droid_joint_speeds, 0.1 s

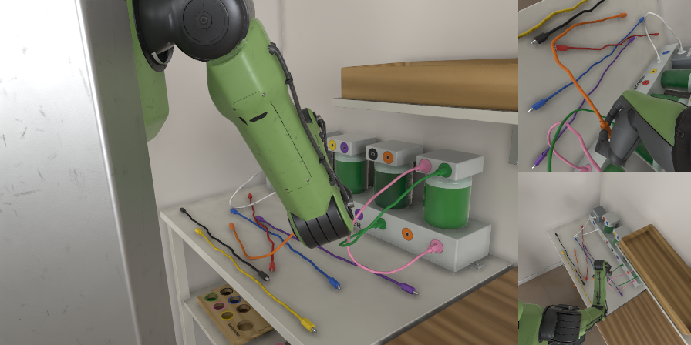R joints 8 23 109 -101 -43, 439 -374 161, -22 -71 -67, 76 30 -57, 1, tips 19 35 106, 18 58 108, 6 45 62, -10 43 56. Torso joints 879. Base. Camera -451 -273 508, 95 11 -28, 9 -99 -6

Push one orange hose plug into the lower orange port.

[0.33, 0.08, -0.78, 0.39, -0.70, 1.00, 0.000, 0.000, 0.000, 0.000, 0.000, 0.000, 0.000, 0.000, 0.000, 0.000, 0.000, 0.000, 0.000, 0.000, 0.000, 0.00]
